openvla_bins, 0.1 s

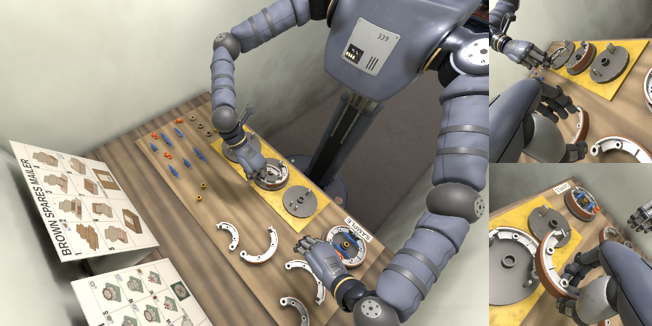R 29 31 792, -4 56 83, 80 52 -31, 18, tips 15 29 124, 24 62 126, 7 62 125, -10 42 56, -22 42 51. L 180 254 627, -20 39 90, 24 91 -34, 40, tips 15 -19 124, 21 -74 126, 4 -74 125, -12 -75 122, -27 -77 109. Base. Camera 800, 3 -55 -83

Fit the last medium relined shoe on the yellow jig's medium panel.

131 121 134 129 117 111 8 128 128 128 128 128 128 128 128 128 128 128 128 128 128 128 128 128 128 128 128 128 107 128 128 128 128 128 128 128 128 128 128 128 128 128 128 128 128 128 128
